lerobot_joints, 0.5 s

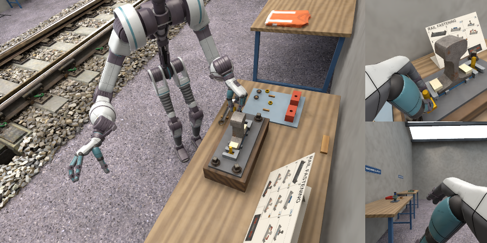R joints 3 35 22 115 -19 -47 90, 613 -670 273, 77 -22 -60, 21 -79 57, 119, tips 21 -14 152, 30 130 154, 6 130 155. L joints 24 12 -17 130 -3 -93 51, 601 117 207, 19 -28 -94, -90 -43 -6, 2, tips 22 -42 153, 24 -72 155, 9 -56 79. Torso joints 521. Base. Camera 1362 -418 1112, -67 20 -71, 44 88 -17
{"right_j1.pos": 2.7, "right_j2.pos": 35.4, "right_j3.pos": 22.4, "right_j4.pos": 114.9, "right_j5.pos": -18.9, "right_j6.pos": -46.7, "right_j7.pos": 89.7, "right_grip.pos": 100, "right_thumb_x.pos": 21.4, "right_thumb_y.pos": -13.6, "right_thumb_z.pos": 151.9, "right_index_x.pos": 29.9, "right_index_y.pos": 129.6, "right_index_z.pos": 153.6, "right_middle_x.pos": 5.8, "right_middle_y.pos": 130.3, "right_middle_z.pos": 154.5, "left_j1.pos": 24.2, "left_j2.pos": 12.1, "left_j3.pos": -16.6, "left_j4.pos": 130.4, "left_j5.pos": -2.6, "left_j6.pos": -92.8, "left_j7.pos": 50.8, "left_grip.pos": 1, "left_thumb_x.pos": 22.0, "left_thumb_y.pos": -42.0, "left_thumb_z.pos": 152.9, "left_index_x.pos": 24.1, "left_index_y.pos": -71.8, "left_index_z.pos": 154.7, "left_middle_x.pos": 8.9, "left_middle_y.pos": -55.9, "left_middle_z.pos": 79.0, "t1.pos": 520.6, "forward.pos": 0.0, "left.pos": 0.0, "turn_left.pos": 0.0}

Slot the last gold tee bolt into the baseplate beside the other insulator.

{"right_j1.pos": 2.7, "right_j2.pos": 35.4, "right_j3.pos": 22.4, "right_j4.pos": 114.9, "right_j5.pos": -18.8, "right_j6.pos": -46.6, "right_j7.pos": 89.8, "right_grip.pos": 100, "right_thumb_x.pos": 21.2, "right_thumb_y.pos": -13.5, "right_thumb_z.pos": 151.9, "right_index_x.pos": 30.0, "right_index_y.pos": 129.5, "right_index_z.pos": 153.6, "right_middle_x.pos": 5.7, "right_middle_y.pos": 130.2, "right_middle_z.pos": 154.5, "left_j1.pos": 22.0, "left_j2.pos": 11.4, "left_j3.pos": -17.7, "left_j4.pos": 127.5, "left_j5.pos": -4.1, "left_j6.pos": -87.8, "left_j7.pos": 51.5, "left_grip.pos": 0, "left_thumb_x.pos": 24.9, "left_thumb_y.pos": -56.1, "left_thumb_z.pos": 148.8, "left_index_x.pos": 26.2, "left_index_y.pos": -58.8, "left_index_z.pos": 150.5, "left_middle_x.pos": 8.8, "left_middle_y.pos": -55.1, "left_middle_z.pos": 79.5, "t1.pos": 520.7, "forward.pos": 0.0, "left.pos": 0.0, "turn_left.pos": 0.0}
